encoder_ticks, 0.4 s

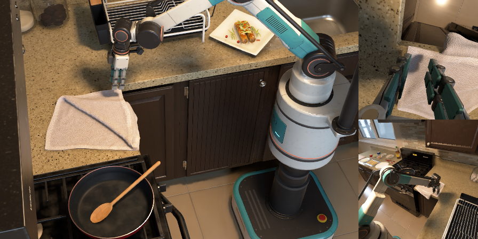R joints 21 48 126 4 81 -20, 752 -255 991, 17 0 -98, 2 100 1, 35. Torso joints 182. Camera 892 1272 2446, -17 -65 -74, -97 25 1
2284,2595,3482,2092,2965,1818,35,182

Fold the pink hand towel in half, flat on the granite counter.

2304,2614,3482,2091,2962,1787,35,182
